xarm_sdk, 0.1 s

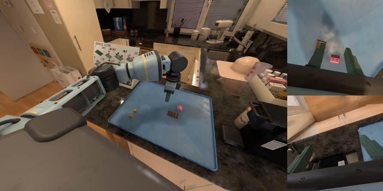R 289 -286 1169, 0 0 -100, 0 100 0, 110. L 563 115 1005, 0 0 -100, 99 13 0, 43. Base. Head 30 43. Camera 150 41 1386, 64 36 -68, 49 -87 0
right.set_servo_cartesian([288.9, -285.5, 1168.8, -179.9, 0.2, 180.0])
right.set_gripper_position(850)
left.set_servo_cartesian([563.3, 115.3, 1005.0, -179.8, -0.1, 97.7])
left.set_gripper_position(335)
base.move(0.0, 0.0, 0.0)
head.move(29.7, 43.0)

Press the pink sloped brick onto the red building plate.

right.set_servo_cartesian([288.9, -285.6, 1168.1, -180.0, 0.1, 180.0])
left.set_servo_cartesian([581.7, 64.9, 993.0, -180.0, 0.4, 98.1])
base.move(-0.1, 0.0, 0.0)
